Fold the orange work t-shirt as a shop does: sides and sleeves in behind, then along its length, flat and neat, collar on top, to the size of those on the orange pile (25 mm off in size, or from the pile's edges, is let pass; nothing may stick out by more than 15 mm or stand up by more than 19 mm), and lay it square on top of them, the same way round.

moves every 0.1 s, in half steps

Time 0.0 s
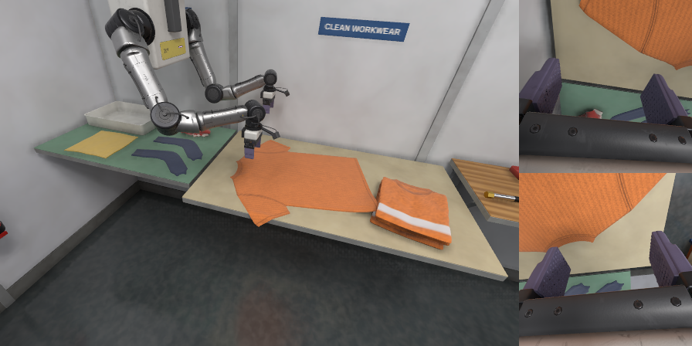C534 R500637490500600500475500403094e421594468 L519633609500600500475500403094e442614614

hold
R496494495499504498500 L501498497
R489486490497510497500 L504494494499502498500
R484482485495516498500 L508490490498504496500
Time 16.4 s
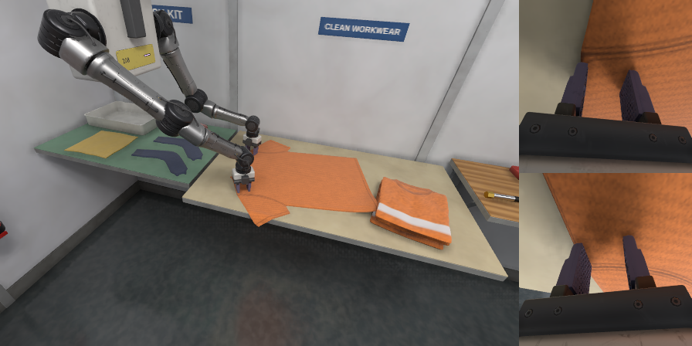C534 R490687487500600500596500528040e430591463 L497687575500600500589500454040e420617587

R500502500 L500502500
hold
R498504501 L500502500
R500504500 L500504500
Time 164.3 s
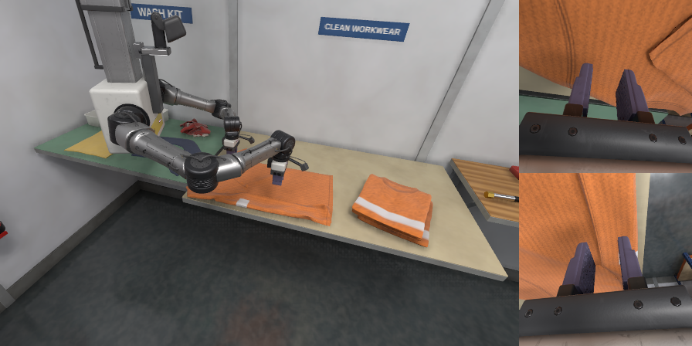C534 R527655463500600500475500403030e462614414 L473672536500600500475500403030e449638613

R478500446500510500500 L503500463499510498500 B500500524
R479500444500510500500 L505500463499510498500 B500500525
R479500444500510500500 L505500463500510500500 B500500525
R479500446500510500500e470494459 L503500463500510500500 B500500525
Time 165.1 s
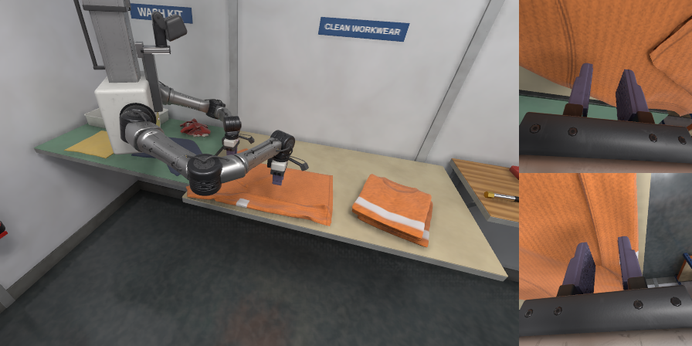C534 R527655463500600500474500403030e465613410 L473672536500600500475500403030e441637610

R479500446500510500500 L503500463500510500500 B500500525
R479500446501508502500 L503500463500510500500 B500500525
R479500446501508502500 L504500465500510500500 B500500524
R480500447500510500500 L504500465500510500500 B500500523
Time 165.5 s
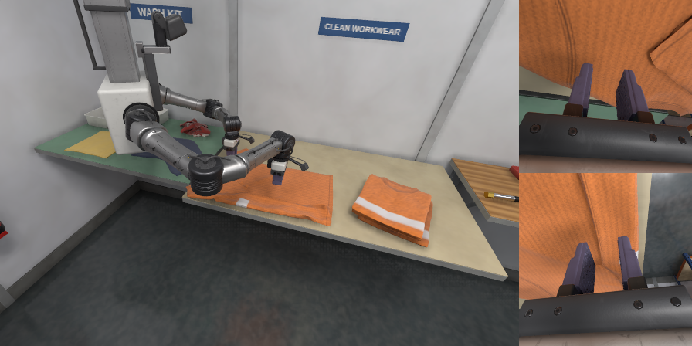C534 R527655463500600500475500403030e466612409 L473672536500600500475500403030e437636609

R480500447500510500500 L503500463500510500500 B500500523
R479500450500510500500 L504500465500508500500e513490472 B500500523
R479500450500508500500 L505498467500508500500 B500500523
R482500451500508500500 L505498467500508500500 B500500522
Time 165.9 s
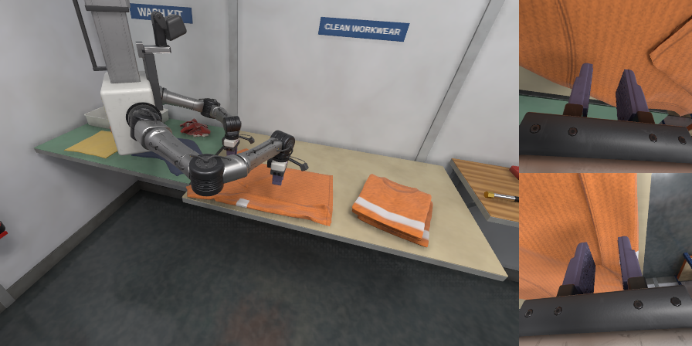C534 R527655463500600500475500403030e467611408 L473671536500600500475500403030e434635607

R483500453500508500500 L503500468500508500500 B500500522
R481500454500508500500 L503500468499508498500 B500500521
R482500456500508500500 L504500470500508500500 B500500520
R484500457500508500500 L502500471500508500500 B500500519
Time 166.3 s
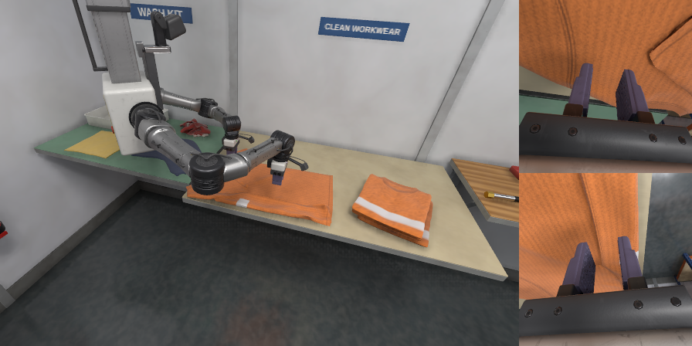C534 R527655464500600500475500403030e468609407 L473671536500600500475500403030e431634605

R485500458500508500500 L503500472500508500500 B500500519
R483500459498508501500 L504500474500508500500 B500500518
R484500461498508501500 L504500474500506500500 B500500517
R486500465500506500500 L502500475500506500500 B500500516
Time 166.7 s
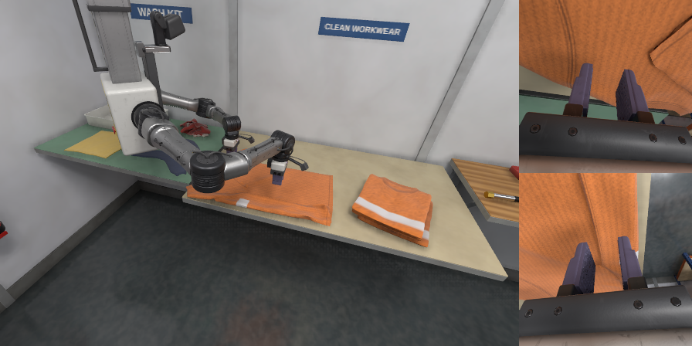C534 R527655463500600500474500403030e468608407 L473671536500600500475500403030e428634604

R489500466500506500500 L503500477500506500500 B500500516
R489500467500506500500 L503500479500506500500 B500500515
R488500470500506500500 L502500481500506500500 B500500513
R489500472500504500500 L502500481 B500500512
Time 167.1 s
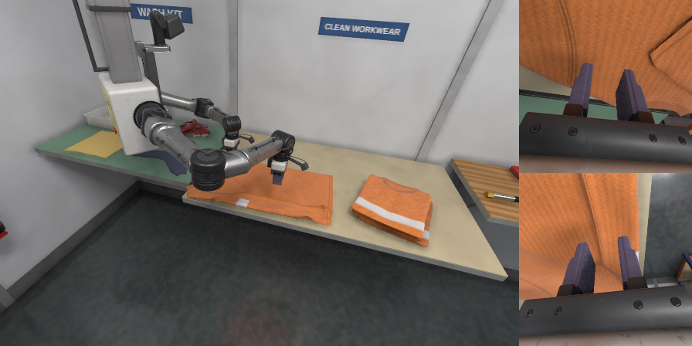C534 R527655464500600500475500403030e468606407 L473671536500600500475500403030e426633602

R490500474500504500500 L501500482500504500500 B500500511
R492500477500504500500 L501500484500504500500 B500500510
R493500479500504500500 L502500486500504500500 B500500509
R494500483 L501500488500504500500 B500500509
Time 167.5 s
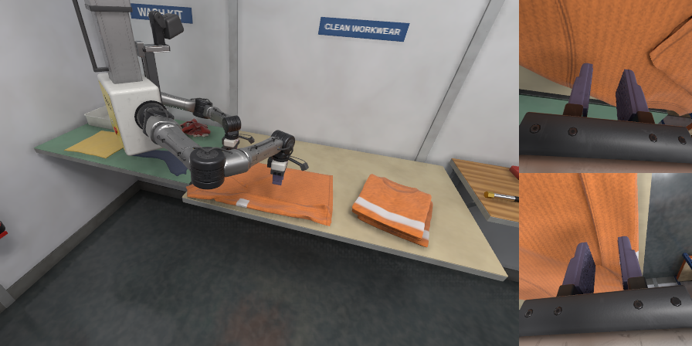C534 R527655464500600500475500403030e468604408 L473671536500600500475500403030e424633601

R495500485500502500500 L500500491 B500500508
R494500487500502500500 L501500493500502500500 B500500506
R495500489500502500500 L501500493 B500500504
R497500493 L501500493499502498500 B500500503
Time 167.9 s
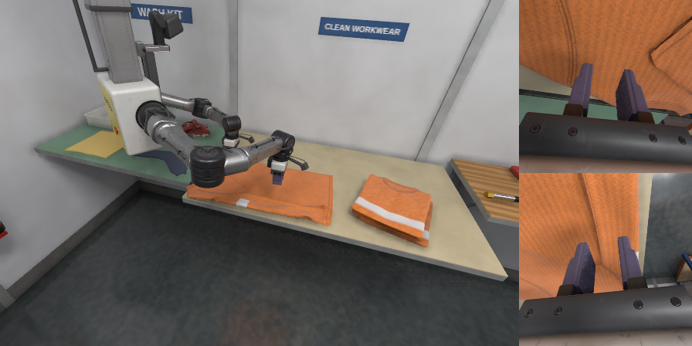C534 R527655464500600500475500403030e468603408 L473671536500600500475500403030e423633601

R497500495 B500500503
hold
L500500500
R500498500500502500500
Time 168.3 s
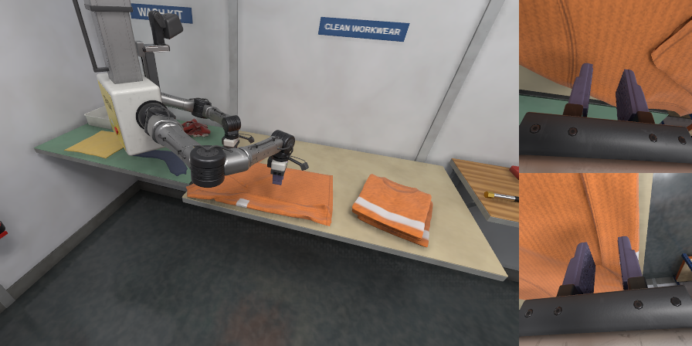C534 R527655464500600500476500403030e468603408 L473671536501600500475500403030e423633601

hold
R500500500
hold
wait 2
B503502500
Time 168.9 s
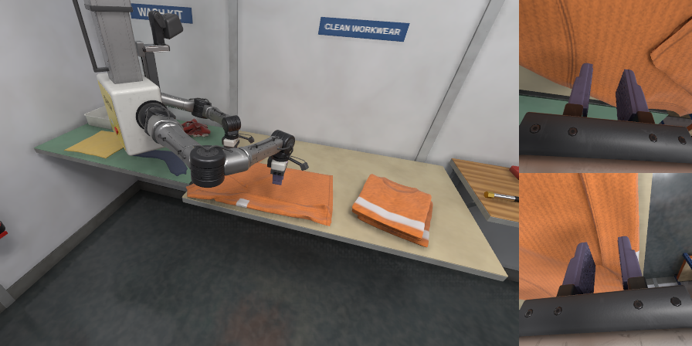C534 R527655464500600500475500403030e468603408 L473671536501600500475500403030e423633601

B511508500
B522517500
B533525500
B542531500
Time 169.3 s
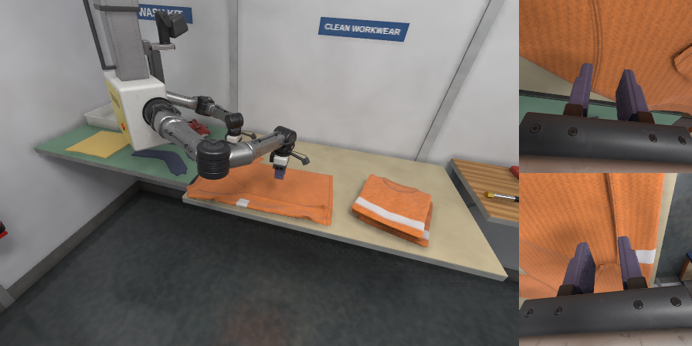C534 R531655477500600500475500403030e471603418 L476672549500600500475500403030e426633611

B547535499
B547535499
B545533499
B539529500
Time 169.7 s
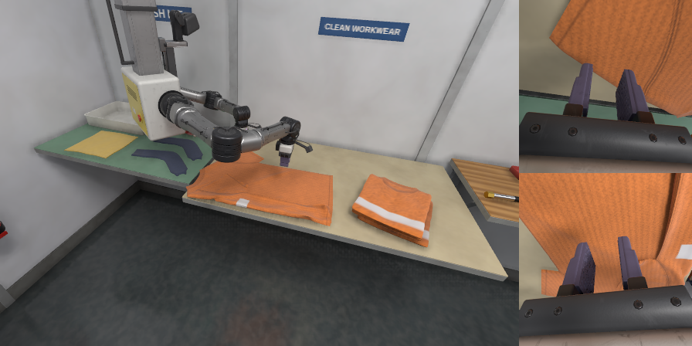C534 R538655501500600500474500403030e478603442 L483671574501600500475500403030e433633636

B531523500
B520515500
B508507500
hold
